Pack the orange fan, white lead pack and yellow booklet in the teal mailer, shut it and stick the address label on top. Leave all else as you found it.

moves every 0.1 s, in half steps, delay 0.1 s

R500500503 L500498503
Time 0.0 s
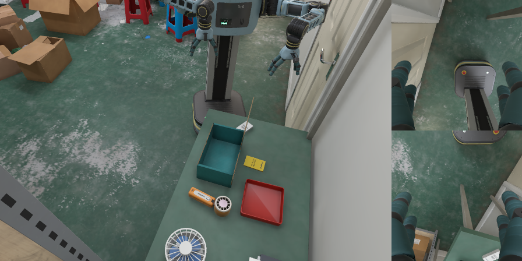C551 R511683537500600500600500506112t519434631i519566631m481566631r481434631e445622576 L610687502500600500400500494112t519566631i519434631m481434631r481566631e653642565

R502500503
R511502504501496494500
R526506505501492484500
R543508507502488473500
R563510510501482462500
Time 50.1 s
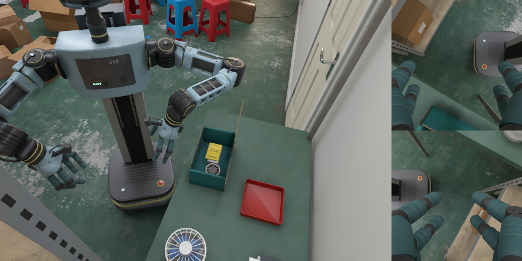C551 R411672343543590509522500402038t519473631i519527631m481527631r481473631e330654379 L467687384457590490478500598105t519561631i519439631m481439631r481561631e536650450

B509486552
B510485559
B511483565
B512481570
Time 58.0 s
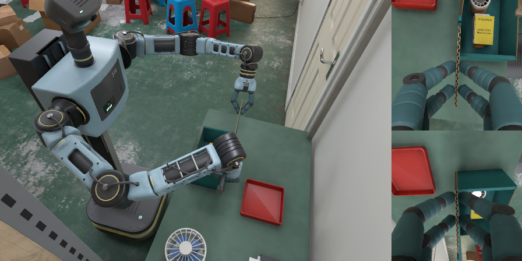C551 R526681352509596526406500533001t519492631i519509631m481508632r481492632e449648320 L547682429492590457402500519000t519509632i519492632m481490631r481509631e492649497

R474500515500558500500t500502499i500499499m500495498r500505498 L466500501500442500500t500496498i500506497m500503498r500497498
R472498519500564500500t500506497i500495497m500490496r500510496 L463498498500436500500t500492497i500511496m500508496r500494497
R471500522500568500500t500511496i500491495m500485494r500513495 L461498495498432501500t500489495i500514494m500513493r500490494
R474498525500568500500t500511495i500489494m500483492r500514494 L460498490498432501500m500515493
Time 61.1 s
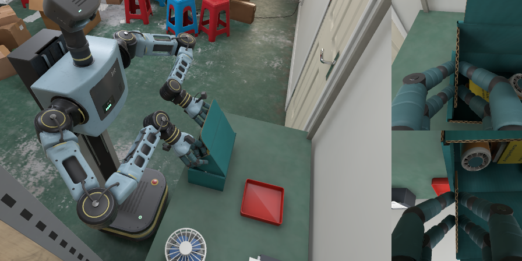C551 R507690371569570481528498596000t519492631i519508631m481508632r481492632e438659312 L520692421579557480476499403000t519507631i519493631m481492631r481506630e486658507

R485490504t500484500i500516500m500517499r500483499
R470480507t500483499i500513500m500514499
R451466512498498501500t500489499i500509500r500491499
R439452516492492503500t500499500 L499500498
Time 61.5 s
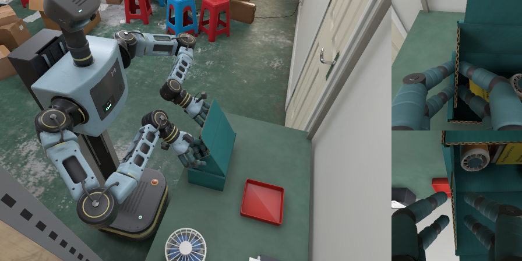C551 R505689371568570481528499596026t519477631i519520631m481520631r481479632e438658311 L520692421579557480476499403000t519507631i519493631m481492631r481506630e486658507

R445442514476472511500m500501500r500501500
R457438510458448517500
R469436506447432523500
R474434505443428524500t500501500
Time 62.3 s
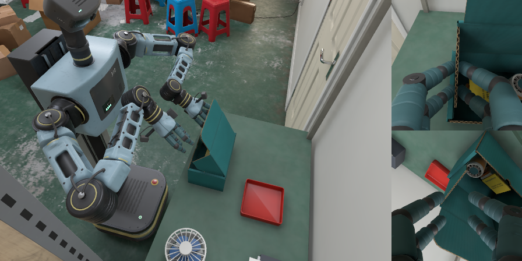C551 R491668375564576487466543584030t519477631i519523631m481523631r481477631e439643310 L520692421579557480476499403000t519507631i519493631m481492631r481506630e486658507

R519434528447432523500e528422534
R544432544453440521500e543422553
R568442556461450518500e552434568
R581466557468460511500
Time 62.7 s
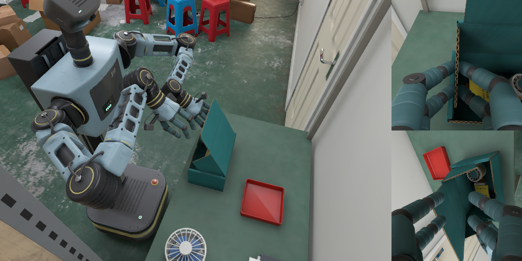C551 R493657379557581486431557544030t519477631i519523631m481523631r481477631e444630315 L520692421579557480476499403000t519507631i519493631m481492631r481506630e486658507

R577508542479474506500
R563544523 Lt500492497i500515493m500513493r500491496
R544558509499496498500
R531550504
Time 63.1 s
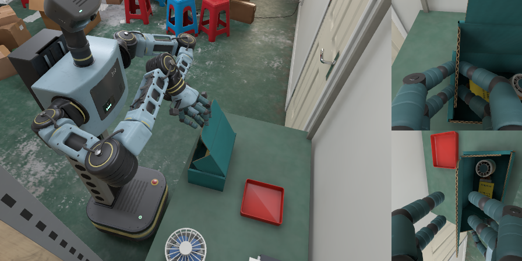C551 R507656387555582484421557521030t519477631i519523631m481523631r481477631e452626325 L520692421579557480476499403000t519507631i519493631m481492631r481506630e486658507

R517532502
hold
hold
hold
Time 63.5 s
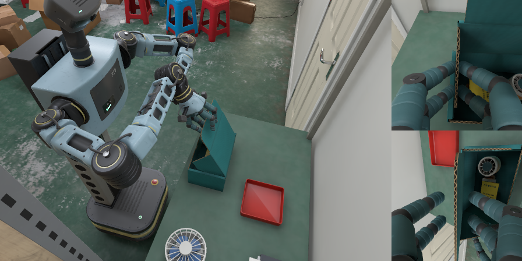C551 R511662388555582485421557521030t519477631i519523631m481523631r481477631e453630326 L520692421579557480476499403000t519508631i519494631m481492630r481507630e486658507

hold
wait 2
R499500496
hold
hold
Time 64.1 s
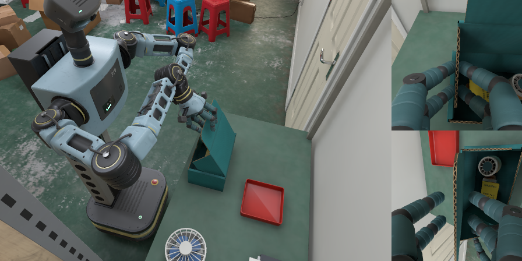C551 R511663388556582485421557521030t519477631i519523631m481523631r481477631e453630326 L520692421579557480476499403000t519508631i519494631m481492630r481507630e486658507

hold
R494500499t500505500i500496500m500495500r500506500 L497500500t500493497i500511495m500510495r500493497
R492502499499502498500 L497498500t500498499i500504499m500503499r500498499
R490502500t500505500i500496500m500495500r500506500 Lt500501500i500499500m500499500r500501500
R492502499499502496500t500505500i500496500m500495500r500506500 Lt500503500i500497500m500497500r500503500
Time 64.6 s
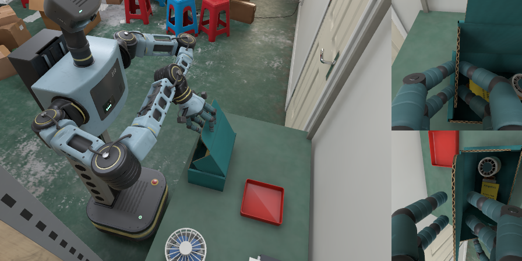C551 R511663388556582484421558522022t519481631i519520631m481519631r481482631e453630326 L520692421579557480476499403000t519508631i519493632m481491631r481507630e486658507

R493502500499500496500t500505500i500496500m500495500r500506500 Lt500505500i500495500m500495500r500505500
R493502500499500496500t500505500i500496500m500495500r500501499 L494498499t500516500i500481499m500483500r500517501
R493502500499500496500t500501500i500496500m500495500 L485488504497502510500t500522500i500475499m500472499r500523501
R493502500499500496500t500499500i500496501m500495500r500499500 L473474511495502519500i500481499m500481500
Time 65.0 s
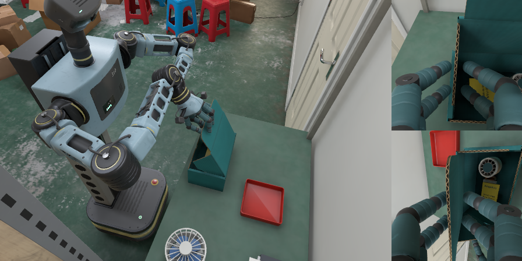C551 R510663388558580484423560522013t519486631i519515631m481514631r481485631e453630326 L520692421579558480476499403022t519519631i519481632m481480631r481518631e486658507

R494502502499500496500i500496500m500495500 L456454518491502534500m500491500
R494502502i500495500m500495500 L446442528488504544500m500499500
R492502503499500496500i500495500m500495500 L460446550486508548500i500499500
R491502502498500494500i500495500m500495500 L485458577486514544500
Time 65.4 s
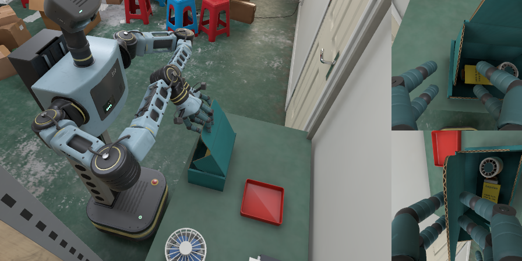C551 R509664388560579483424562521010t519484632i519510631m481508631r481483632e453630325 L512684424565572474475488404049t519533631i519467631m481466631r481532631e485654512

R492502503498500494500i500495500 L522474601484520535500
R494502502498500494500t500505499i500495498m500495498r500507498 L553488608482524529500
R493504500498500494500t500513495i500485492m500485491r500519492 L586504583480526523500
R493504500498500494500t500519491i500476485m500476484r500529485 L610514539479524519500
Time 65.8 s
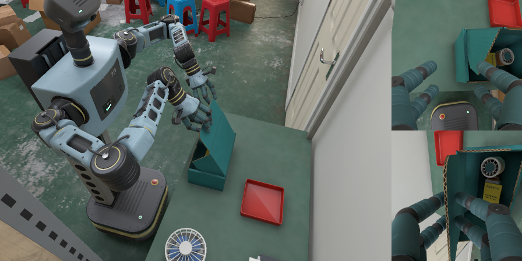C551 R509664388563576482427565521002t519486631i519504630m481503630r481486631e453630325 L516681441544581460468473409050t519533631i519467631m481467631r481533631e469647532

R494504499498500494500t500519490i500476483m500475481r500528483 L619524485481520512500
R496504498500500493500t500517491i500477484m500476483 L616530444484516509500e573530434
R494504499500500493500 L609534422488514507500e584532413
R490504500498500491500r500527484 L606534414488512507500e582532400
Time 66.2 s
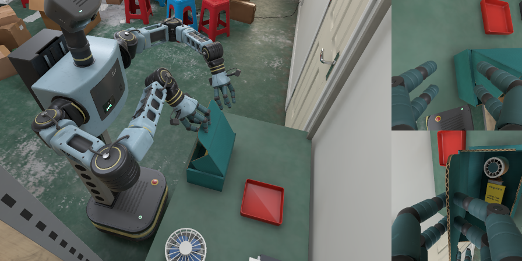C551 R508665388566573482430568520000t519489630i519502628m481501629r481488630e453631325 L537685438530579446460459418050t519533631i519467631m481467631r481533631e472650530

R486506501494500482500 L603534411488512504500e576530389
R482510503491500472500 L599536409486512505500
R480514503491500464500 L582542397489512508500
R480516503490500460500 L555548385493510513500
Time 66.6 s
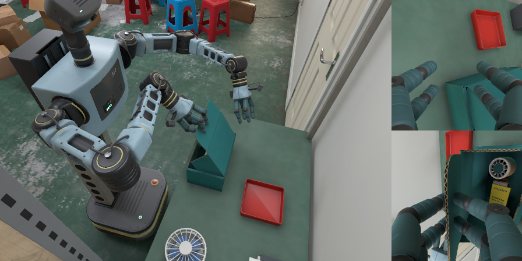C551 R506666389574564479439577517000t519489630i519502628m481501629r481488630e453631325 L556691423522575438456451425050t519533631i519467631m481467631r481533631e485655511

R478518504490500460500 L512554377499506518500
R478520504490500460500 L475556375505502524500
R476520505489500463500 L451556376509500526500
R478522504489500463500 L439556381509500526500
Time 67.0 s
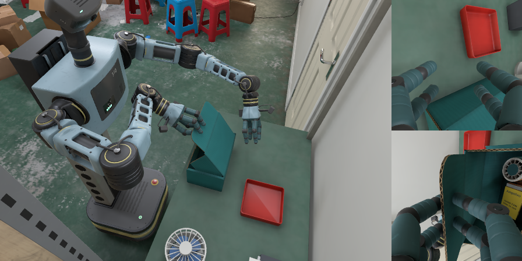C551 R503669390587543475459591512000t519488630i519501628m481501628r481488630e455632328 L559701402509576436460444428050t519533631i519467631m481467631r481533631e492658487

R482522503491500464500i500479486m500477484r500528483 L437552397509500521500
R486522501491500464500 L440546418506498518500
R486522505492498466500e521490547 L451534449
R489524508491498469500e524420597 L463522475
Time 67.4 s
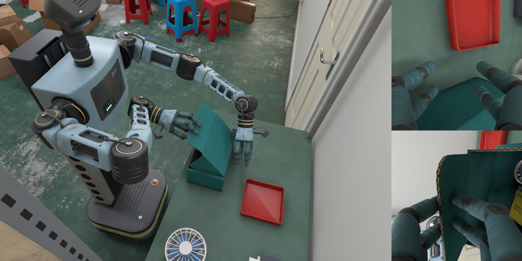C551 R501672390594521474480598506000t519488630i519501628m481500628r481487630e458635333 L548710384499580440468443425050t519533631i519467631m481467631r481533631e492660470

R494526505492500473500e518388635 L478510494501500502500
R499522498492502476500e507400641
R502518496495504484500e501448597
R502514493i500481487m500478485r500529483
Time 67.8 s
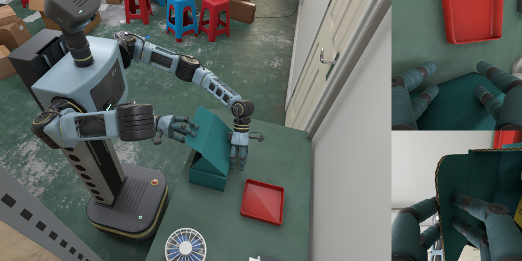C551 R500676391597504474497600501000t519488630i519501627m481500628r481487631e462621353 L545713383498580440469443424050t519533631i519467631m481467631r481533631e491661469

R504516495
R505518494
R508522494i500482488m500479486 Lr500501500
R514526495 Lm500501500
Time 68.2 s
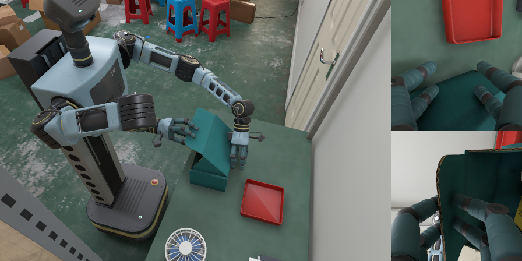C551 R499678391596501474499600500000t519487630i519500627m481500628r481487630e462619360 L545712383498580440468443424050t519533631i519467631m481467631r481532631e491661469

R520524493
R526520491
R527514492 Lr500501499
R526510491i500479486m500477484
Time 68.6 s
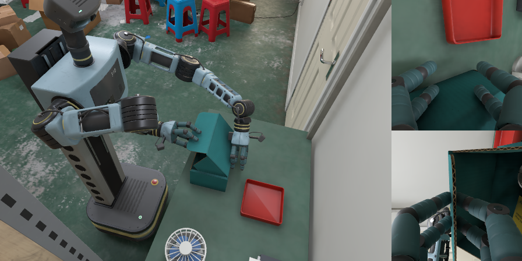C551 R502682390596500473500600500000t519488629i519502628m481501629r481488630e463621360 L545712383497580440468443424050t519533631i519467631m481467631r481533631e491661468

R524508492
R521508491
R514506495t500516493i500477484m500475482r500527484 Lr500501500
hold
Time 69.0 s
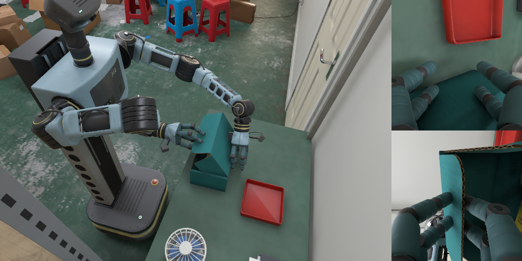C551 R506683389596500473500600500000t519489629i519503629m481503630r481489629e463621359 L545712383497580440468443424050t519533631i519467631m481467631r481533630e491661469

Ri500475483m500474481r500526485
Lr500501501
hold
Rt500499500i500495497m500492496r500508496
Rt500499500i500507501m500507501r500494500
Rt500501500i500512504m500512504r500488503
Ri500512504m500512504r500488503
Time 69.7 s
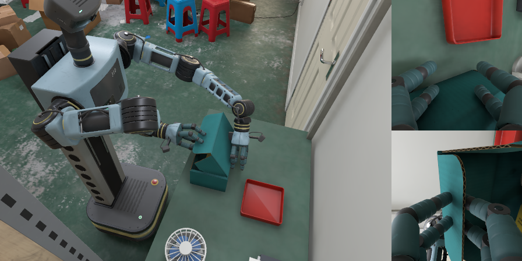C551 R507683389596501473499600500001t519488629i519505630m481504630r481487629e463622359 L545712383497580440468443424050t519533631i519467631m481467631r481533631e491661469

Ri500512504m500512504r500488503
Ri500513503m500513503r500488502
Ri500512502m500512502r500487502
Ri500510501m500510501r500487501
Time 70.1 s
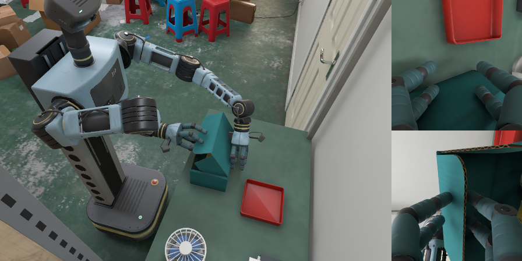C551 R507683389596501473499600500015t519488629i519520634m481519635r481473633e463622359 L545712383497580440468443424050t519533631i519467631m481467631r481533631e491661469

Ri500509500m500509500r500487500
Ri500509500m500509500r500487500
Ri500508499m500509499r500487498
Ri500508499m500509499r500487498
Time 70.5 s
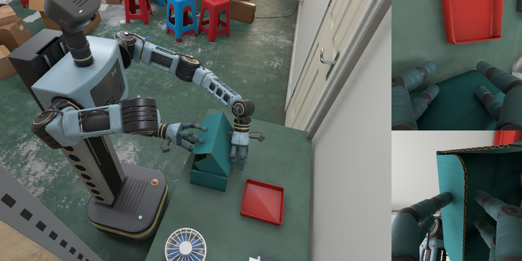C551 R507683389596501473499600500027t519488629i519531635m481531636r481458634e463621359 L545712383497580440469443424050t519533631i519467631m481467631r481533631e491661469

Ri500508499m500509499r500487498 Lm500501501
Ri500509499m500509499r500490498
Ri500509498m500509498r500492498 Lr500500499
R500504497501498504500i500508498m500508498r500493498
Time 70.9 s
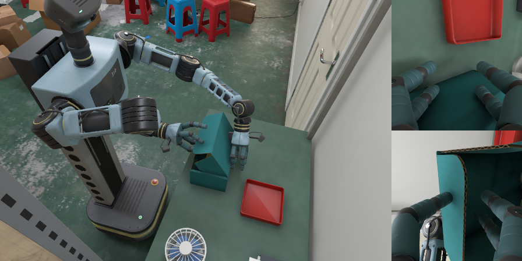C551 R507683389596501473499600500037t519488629i519541634m481541635r481443631e463621359 L545712383497580440469443424050t519533631i519467631m481467632r481533631e491661469

R502506496502496509500i500507498m500507498
R502508496504496515500m500504499r500496499 Lm500500499
R502508496505498516500r500497500
R503506498506500518500r500497500
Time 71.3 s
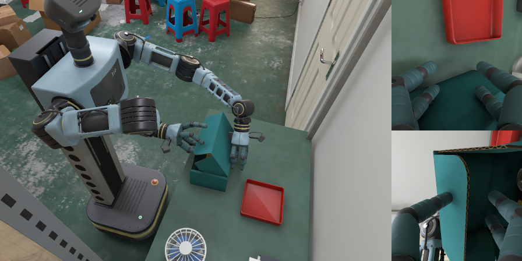C551 R507684389597505475495600501045t519488629i519549632m481549633r481437630e462620358 L545712383498580440469443424050t519533631i519467631m481468632r481533630e491661469

R502506499506500521500r500497500 Lr500500501
R499506498506500521500r500496499 Lm500499500
R499508498507500522500r500496499
R497508500507500522500t500502499
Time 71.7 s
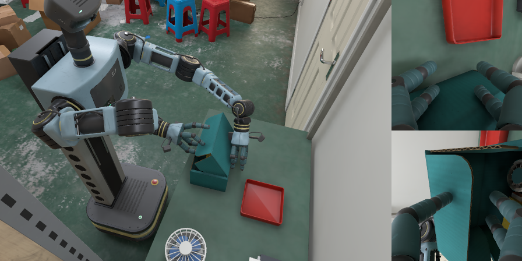C551 R507685388595516475484599504047t519487630i519550632m481550632r481433629e461618354 L545712383498580440469443424050t519533631i519467631m481467631r481533631e491661469

R497508500507500525500
R497508500507500525500
R497508500508500527500
R497510500508500527500
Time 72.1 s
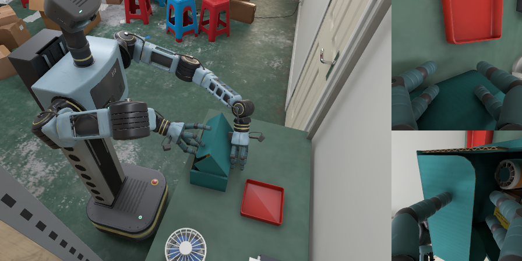C551 R507687388592530476471595507047t519487629i519550632m481550632r481430629e459615349 L545712383498580440469443424050t519533631i519467631m481467631r481533631e491661469

R496510501508500527500
R496510501509500528500e485486474
R497510502508500527500
R497506502506500521500
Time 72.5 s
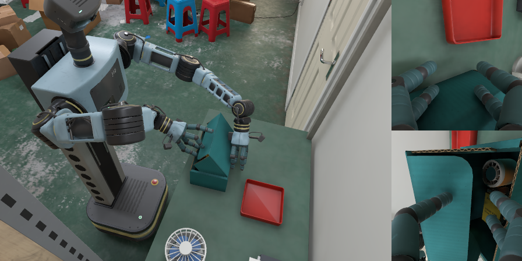C551 R506689388586545477457589511047t519488629i519550632m481550632r481430629e457613344 L545712383498580440469443424050t519533631i519467631m481467631r481533631e491661469

hold
Lr500501500
hold
hold
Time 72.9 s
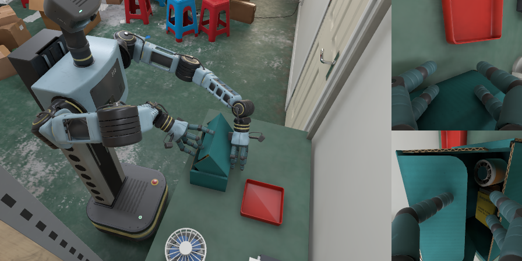C551 R506690389582553478449585513045t519489629i519550632m481550632r481430629e455612342 L545712383498580440469443424050t519533631i519467631m481467631r481533631e491661469

R501500502504498512500
R501498502505498524500
R501496502511500537500
R501496502512500546500
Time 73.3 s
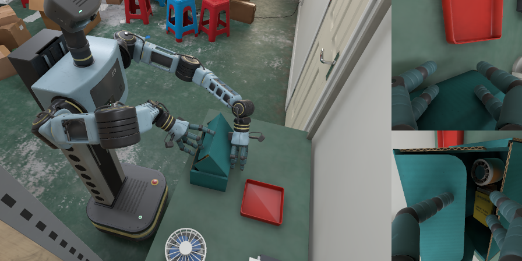C551 R506690389579558480444582514045t519489628i519550632m481550632r481429628e454611340 L545712383498580440469443424050t519533631i519467631m481467631r481533631e491661469

R501500502514500547500r500505502
R501506502513498543500r500510504
R497514502509498531500r500511505
R492522503506500518500r500509504
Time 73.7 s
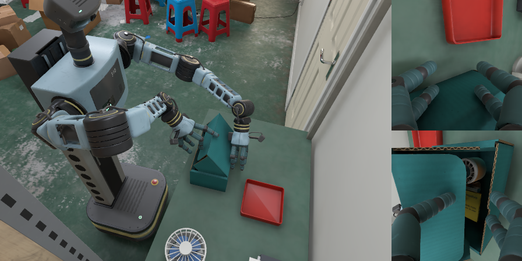C551 R505690389561578484425563519043t519492628i519550632m481550632r481427627e451610335 L545712383498580440469443424050t519533631i519467631m481467631r481533631e491661469

R490534503t500496502
R488540504501500504500 Lr500500499
R485542504
R485542504
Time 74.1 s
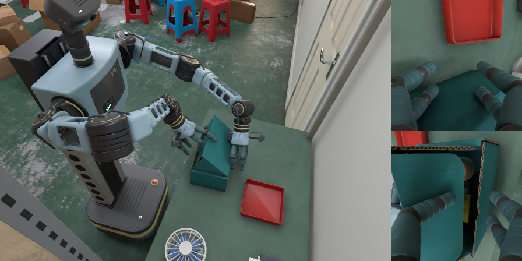C551 R504695390555583486420556521043t519492628i519550632m481550632r481431629e452613334 L545712383498580440469443424050t519533631i519467631m481467631r481533631e491661469

R485542504
R485540504
R482530503502498509500r500506503 Lr500500501
R478520504505500519500t500498501r500509503e500504497
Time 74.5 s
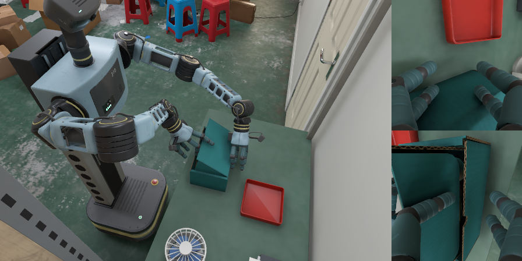C551 R501702390555582486420557521043t519491628i519550632m481550632r481429628e454616335 L545712383498580440469443424050t519533631i519467631m481467631r481533630e491661469

R472510506508500534500r500510504
R468504507511500547500
R466500508514498555500
R470500507515498559500
